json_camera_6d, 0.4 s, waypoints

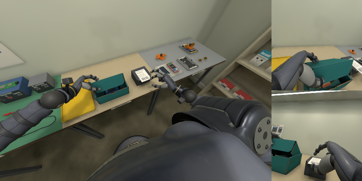R 111 -57 580, -82 2 58, -20 -95 -25, 47, tips 15 25 124, 23 67 125, 6 106 125, -10 40 66, -21 39 60. L -230 -39 543, 66 8 75, 41 80 -45, 58, tips 16 -10 125, 24 -81 125, 7 -85 125, -10 -40 60, -21 -39 55. Base. Camera 568, 0 -56 -83
{"right": {"position": [0.111, -0.057, 0.580], "rotation": [-0.543, 0.322, -0.775, -0.198, -0.947, -0.254], "gripper": 0.047, "thumb": [0.015, 0.025, 0.124], "index": [0.023, 0.067, 0.125], "middle": [0.006, 0.106, 0.125], "ring": [-0.010, 0.040, 0.066], "little": [-0.021, 0.039, 0.060]}, "left": {"position": [-0.230, -0.039, 0.543], "rotation": [0.630, -0.599, -0.494, 0.407, 0.797, -0.447], "gripper": 0.058, "thumb": [0.016, -0.010, 0.125], "index": [0.024, -0.081, 0.125], "middle": [0.007, -0.085, 0.125], "ring": [-0.010, -0.040, 0.060], "little": [-0.021, -0.039, 0.055]}, "base": [0.000, 0.000, 0.000]}

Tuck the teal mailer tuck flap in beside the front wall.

{"right": {"position": [0.100, -0.049, 0.617], "rotation": [-0.601, 0.463, -0.652, -0.229, -0.881, -0.415], "gripper": 0.039, "thumb": [0.015, 0.026, 0.124], "index": [0.024, 0.067, 0.125], "middle": [0.006, 0.091, 0.125], "ring": [-0.010, 0.041, 0.065], "little": [-0.021, 0.039, 0.059]}, "left": {"position": [-0.232, -0.038, 0.548], "rotation": [0.627, -0.615, -0.477, 0.409, 0.782, -0.470], "gripper": 0.046, "thumb": [0.016, -0.013, 0.124], "index": [0.024, -0.083, 0.126], "middle": [0.006, -0.082, 0.126], "ring": [-0.010, -0.041, 0.061], "little": [-0.021, -0.040, 0.056]}, "base": [0.000, 0.000, 0.000]}
